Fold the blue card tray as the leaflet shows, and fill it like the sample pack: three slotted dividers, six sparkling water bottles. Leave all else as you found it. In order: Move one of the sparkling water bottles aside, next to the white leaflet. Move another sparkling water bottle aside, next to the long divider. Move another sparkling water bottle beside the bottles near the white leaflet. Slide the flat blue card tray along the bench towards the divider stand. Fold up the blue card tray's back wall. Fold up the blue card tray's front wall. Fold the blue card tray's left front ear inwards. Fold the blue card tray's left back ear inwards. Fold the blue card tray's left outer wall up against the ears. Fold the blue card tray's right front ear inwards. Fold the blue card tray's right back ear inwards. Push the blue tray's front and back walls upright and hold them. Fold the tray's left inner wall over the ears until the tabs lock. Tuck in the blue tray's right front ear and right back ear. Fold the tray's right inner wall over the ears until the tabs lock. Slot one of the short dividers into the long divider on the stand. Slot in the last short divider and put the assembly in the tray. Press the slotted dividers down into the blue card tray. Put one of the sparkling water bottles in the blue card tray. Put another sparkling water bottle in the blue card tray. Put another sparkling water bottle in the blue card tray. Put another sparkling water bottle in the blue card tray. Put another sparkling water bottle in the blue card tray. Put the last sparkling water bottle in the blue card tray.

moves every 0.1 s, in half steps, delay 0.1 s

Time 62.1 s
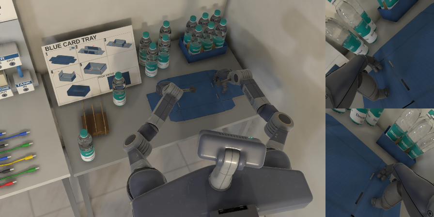C557 R599909544500600501464499593057t513511624i523583626m507583625r490540566l479539560e638846448 L532909524500600501519501402056t516488624i524417625m506416625r490459566l479461560e496859430

R451504451t504499500 L450506447498496501500t498503500
R450504450498498501500t503499500 L452506446t497503500e452532460
R451504449498498501500 L452506446e454530459
R453504450500496500500t502499500i501499499 L452506446499498498500t497502500
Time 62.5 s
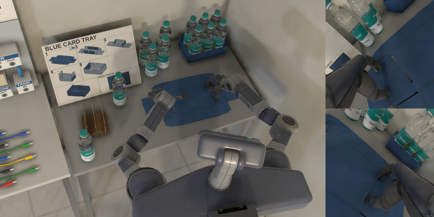C557 R588909533500600500463500593058t515511624i523584626m507584625r490540566l479539560e642846445 L521909513500600501521501402057t516489624i524417625m507417625r490459566l479461560e485867421

R453504450t501499500m499499500 L452506446t497502500
R450504450498498501500i501499500 L452506446498498501500t497501500
R450504450498498501500e497504500 L455506446498496501500m499500500
R451504451 L455506446
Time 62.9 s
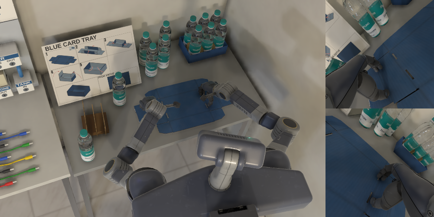C557 R578909523500600500461499592057t514510624i524583625m506583625r490540566l479539560e644848444 L512909501500600501523501403058t515490624i524417625m507417625r490459566l479461560e478874410

R454504452499498498500t502500501i499500500m501500501 L453506447498498501500m499500501
R453504450499496498500 L452506446498498501500
R453504450 L452506446498498501500t499500500e487524443
R451506451498498501500 L454506445e490522444
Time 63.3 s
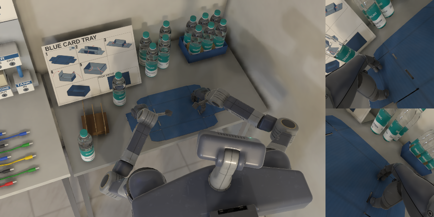C557 R568909513500600501459500591057t515510625i523583625m506583625r490540566l479539560e643849443 L502909490500600501524501403058t514490624i524417625m506417625r490459566l479461560e474880398

R451506451498498501500 L455508446497498500500
R453506450e485508506 L455508446497496500500t500500501
R451506449500498500500m500501500 L455506446
R453506450 L453508447498498501500t501500500
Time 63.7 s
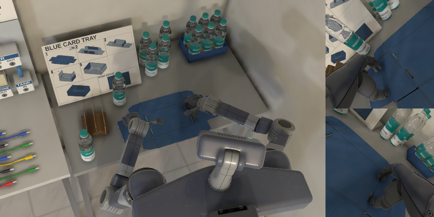C557 R559909503500600501458499591057t514510625i523583625m507583626r490540566l479539560e641851444 L493909479500600501526501403058t514489625i524417625m506417626r490459566l479461560e474886385

R458506458497498500500t503500500 L460508454498498501500
R468506469t504500500 L470508465t500498499i500502500m500502499
R482506481 L483508480t500493499i500504500m500504499r500500498l500500498
Rt505501500 Lr500500497
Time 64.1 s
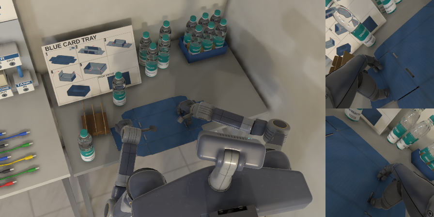C557 R551909496500600500456500590058t513510624i523583625m506583625r490540566l479539560e637853445 L486909471500600501527501404055t516488624i524418625m506417625r490459566l479461560e478890375

Ri501500500 L498506497t499496500i500501500m500502500l501500497
Rt506501500 Lt499498500m500499500r500500497
Ri501501500 Lt499500500i499500500l500499498 B499500500
Lt499501500r500499499 B490498500
R497504492498500501500t507501500 Lm500499500l500499500 B476496500
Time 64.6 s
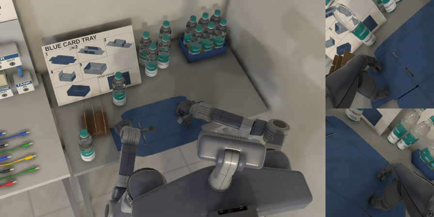C557 R551909496500600500456500590058t513510624i524583625m506583625r490540566l479539560e637854445 L485909470500600500527500404052t516486624i524419625m506420625r490460562l479461556e478890374

R500504486m500498500 Li500501500r500500501l500500501 B466494501
Rt507498500 Lt500504501m501499500r500500502 B466494501
Ri499499500 Lt500504501l500501502 B476496500
Rt498499500 Lt500504500r500500502l500500502
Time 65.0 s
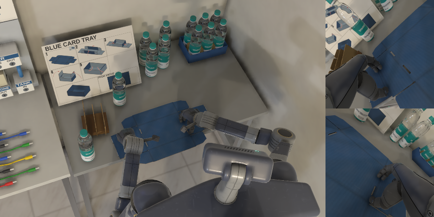C557 R555909482500600500456500590057t519511624i524584625m506584625r490540566l479539560e641854433 L489909457500600500527501404052t515485624i523418625m506418625r490459562l479460556e483890362

Rt495500500 Lt500504500i500499500r500500502l500500502
Lm500499501r500500502
Rt496501500
Rm500502501 L501506494500498500500i500496501r500501501l501500501
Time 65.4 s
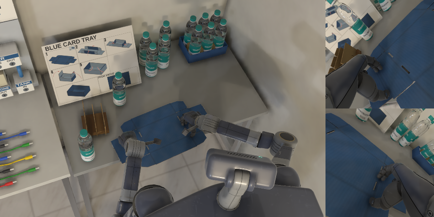C557 R555909481500600500456500590056t517510624i523581625m506581625r490540566l479539560e642854431 L490909456500600500527500404058t515492624i523420625m507418625r490459565l478460559e483890360

Ri501503500m500502501
Rt498500500 Lt500498500i500497500
Ri500501500m500501501
Lt501498501i501498500m499499501
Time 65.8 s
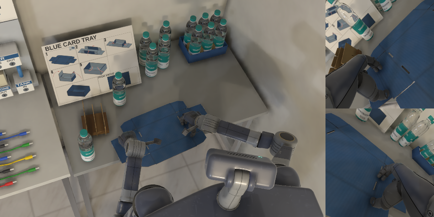C557 R555909481499600500456500590057t515511624i524584625m506583625r490540566l479539560e642854431 L490909456500600501528501404059t515491624i523417626m507417625r490460566l479460560e484890360

Ri500499500 Lt501497501
R500496500500500500500m500502501 L501496502500500500500i500501500
R499486506t500500501 L501486509500498500500t501497500m499499500
R501480519500496500500t501500500 L505482521500492500500t500499500
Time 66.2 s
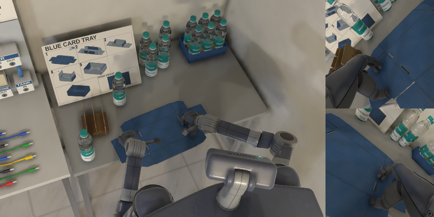C557 R555909481500600500456499590058t514511624i524583625m506584626r490540566l479539560e642854431 L490909457500600500528500404058t515489625i524416626m506416626r490460566l479460560e483890361

R503488542500492500500m500499499 L515490538500488500500t500501500i500501500m500500499
R505498560500490500500 L517502544500486500500
R504502561500490500500 L511516529m501501500
R503506547500492500500e482484515 L502520510t500501499
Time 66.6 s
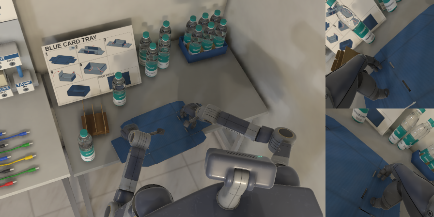C557 R556907492500600500451500587057t515511624i524583625m506583625r490540566l479539560e640851433 L493908465500600500536500407057t515489625i524417626m506416625r490460566l479460560e479886370

R502514523500494500500
R504516502 L504506495
R511510488500504500500 L508506494500502500500t500499500
R517506478500508500500 L511506492499504498500t500499500
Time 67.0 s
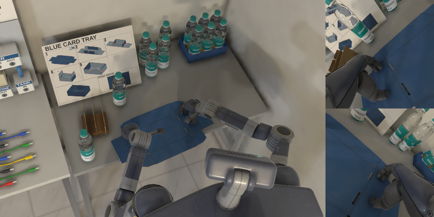C557 R556909496500600500448500585057t515511624i524583625m507584625r490540566l479539560e638849435 L493909466499600500536501407058t515490624i524417625m506417625r490460566l479460560e479886371

R521506471500508500500 L516506488499508498500
R523506467500508500500 L520506486500508500500
R523506467499508498500t500497501m500499501 L520506486500508500500
R524506468499508498500 L517506486497508500500t502501501
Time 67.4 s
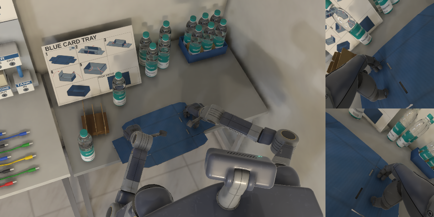C557 R560909491499600500453499588055t515513624i524583625m507583625r490540566l479539560e642851431 L496909464500600501532501405056t513488624i524417626m506417625r490460566l479460560e480887369

R521506471500506500500e523506484 L514506488497508500500
R516506474499504498500t500496500 L513506491499506498500t502502501
R510506483499504498500m499498500
Lt503503500m500499500
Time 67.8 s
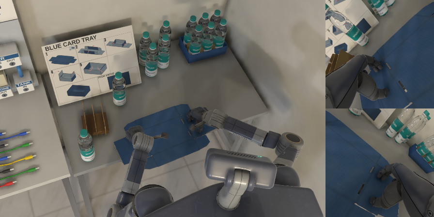C557 R564909486500600501456500590058t515511625i524583625m507584626r490540566l479539560e647852429 L498909463500600500527500404056t514488625i524417626m506417625r490460566l479460560e481887368

hold
Lt503504500
R502502499 Lt503503500
R500492503497498500500 Lm500499501
R496484512500496500500t500500499m500498499
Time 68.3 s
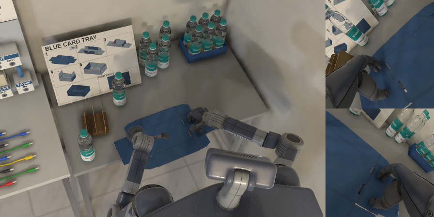C557 R564909486500600500457500590059t515509625i524583625m506583626r490540566l479539560e647853428 L498909463500600500527500404058t516490624i524417625m506417625r490460566l479460560e481887368

R486488529501492502500t500502500m501500500
R483500534500492500500 Lt501501500
R488512521500494500500m500501500 Lt500501500
R497516502500500500500 L504506495500502500500
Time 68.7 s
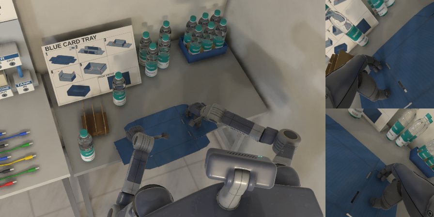C557 R561908492500600500452500588057t515510624i524583625m507582626r490540566l479539560e644851431 L498909463500600500527500404059t517491624i524417626m506417625r490460566l479460560e481887368

R506510484500504500500 L501506492500506500500t499500500m501498501
R509506471500506500500e512508489 L500506490497508500500
R511506468500508500500e515508487 L500506490497508500500
R509506471500508500500t501497500e512508489 L501506492499508498500
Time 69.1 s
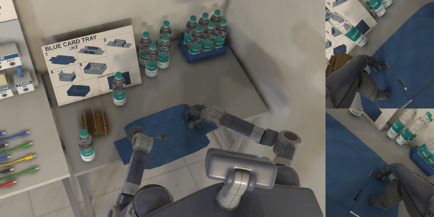C557 R562909489500600500454500589054t514514624i524583625m506583625r490540566l479539560e645852430 L498909462500600500524500403059t516490624i524417626m506415626r490460566l479460560e481888367

R506506484t501495500e505508494 Lt499499500m501502500
R501506492 L503506493
Rt501494500
Rt501494500 Lt499499500m500503500
R501500494
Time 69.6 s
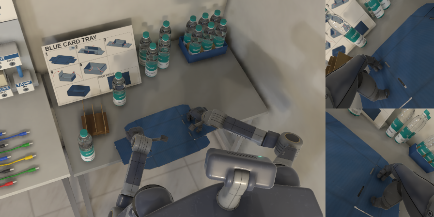C557 R563909487500600500457500590055t515512624i524583625m506583625r490540566l479539560e646853429 L498909461500600501521501402059t516490624i524417626m507415625r490460566l479460560e481888366

R500490497t501495500 Lt498499500
R497484510500496500500t500499500 Lm499504500
R492490527500492500500t500502500
R492502530500492500500
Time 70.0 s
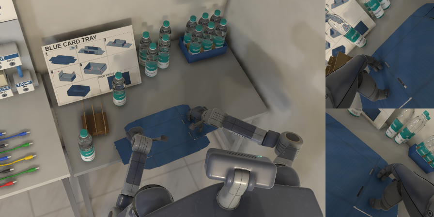C557 R563908488500600500456500590060t515507624i524583625m506583625r490540566l479539560e646852430 L499909461500600501521501402058t515489624i524417626m507416625r490460566l479460560e481888366

R495512518t500502500 Lt499500500m500503500
R498514501 L498506494498502501500
R503510483500502500500 L495506493498504501500
R506506474500506500500e509504491 L494506492500506500500
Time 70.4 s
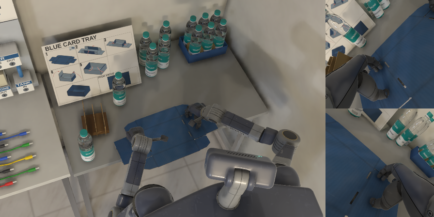C557 R562909492500600500452500588058t515510624i524583625m506583625r490540566l479539560e644852431 L499909461500600500521500402057t515489624i524417626m506417625r490460566l479460560e481888366

R505506469500508500500 L491506491500508500500
R506506474499506498500 L493506493
R504506485499504498500t500498501m501500501 L494506495500504500500m500500501e492500496
Lt497501500m500499500e493500497
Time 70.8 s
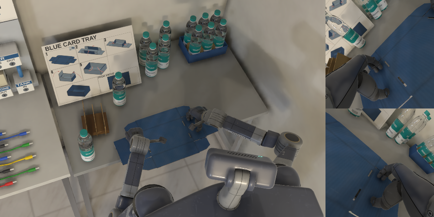C557 R563909487500600500456500590056t515512624i524583625m506584625r490540566l479539560e646852429 L498909460500600500516500401056t516489624i524417626m506419625r490460566l479460560e482888365

R501506494 L498506497
Rt500497500m500499500
R501500494 L498504497t497502500m500498500
R501484494t499496500 L498500497
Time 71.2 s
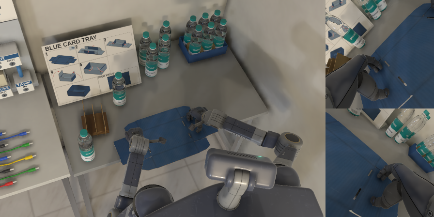C557 R563909487500600500457500590056t515512625i524583625m506584625r490540566l479539560e646853429 L497909460500600500515500401056t516489624i524417626m506419625r490460566l479460560e480888365

R497470492500494500500t500492500i500506500m500505500 L498494497t496502500
R491470484500480500500t500488500i500512500m500512500 L498486497500500500500m500498501
R488480476500470500500e512478504 L499476498t501507500i500493500m500493500
R485490472500466500500t500495500e511482502 L503472505498498501500i500492500m500492500
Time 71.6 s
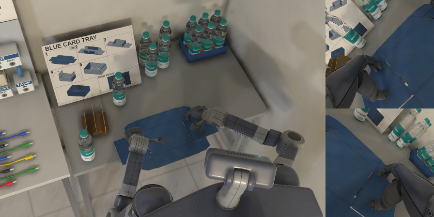C557 R562905485500600500451500587070t515504625i524589625m507589626r490540566l479539560e648851429 L497908460500600500516500401058t512490624i524417626m506417625r490460566l479460560e480888365

R485498472500464500500e507488500 L505474514497496500500t502505500
R485500472500464500500e507488500 L504480527494494499500m500498500
R485500472500464500500 L504484534492494499500t501501500
R485500472500462500500 L506486540490492497500
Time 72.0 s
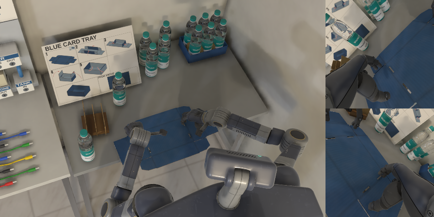C557 R559904479500600500429500570081t515498625i524595625m507595625r490540566l479539560e650847429 L498903463500600497518497402072t514496624i524409626m507409625r490460566l479460560e476884373

R485500472500462500500 L507484544492490496500
R485500472498464501500 L508484543493490497500
R485500472498464501500 L507486541492490499500
R485498472501464502500 L506486543492490499500
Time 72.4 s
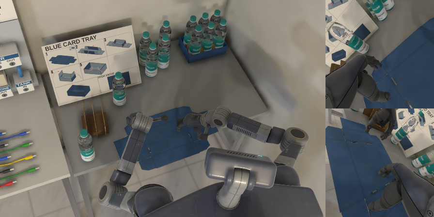C557 R555904472500600500410500544081t515499625i524595625m507595625r490540566l479539560e650846430 L499899474503599490526489404073t515497624i524409626m507409625r490460566l479460560e474877386

R483500473501464502500e490500507 L508484543490490497500
R483500473500464500500 L508484543490492497500
R485500472500462500500 L506488540493492497500
R485498472500462500500 L505498535494492499500
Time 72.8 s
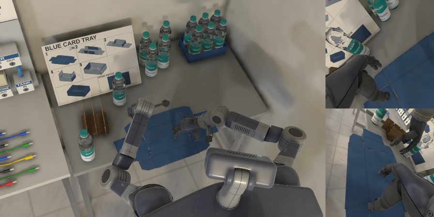C557 R552904467500600500402500521081t515499625i524595625m507595625r490540566l479539560e648846431 L501896483506598483532482407073t515497624i524409626m507409625r490460566l479460560e476868399

R484500470500464500500 L505510528494492499500
R485500472500464500500 L503520515
R485500472500464500500 L501526504
R485500472500464500500e473498514 L500528497500500500500
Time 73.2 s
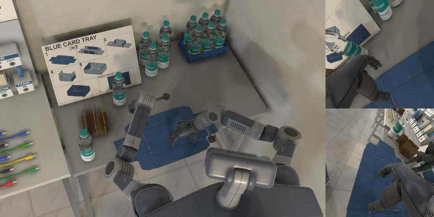C557 R549904461500600500400500492081t515499625i524595625m507595625r490540566l479539560e644848433 L502898489508597479536477410073t515497624i524409626m507409625r490460566l479460560e479864405

R485504472500466500500 L501526494
R489514478500470500500 L500524497
R491524484500478500500 L500520497
R496528491 L500514497e497500500
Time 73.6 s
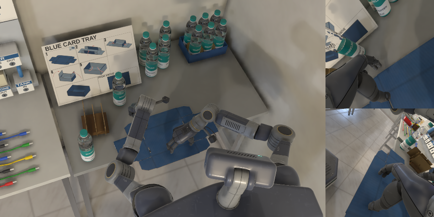C557 R545906455499600500406500465081t515499625i524595625m507595625r490540566l479539560e639849435 L502905489508597479536477410073t515497624i524409626m507409625r490460566l479460560e480866404

R499526496 L503506493497500500500
L506498481488500494500
R500498500 L510492473480500492500
R497486507 L511490470477500492500
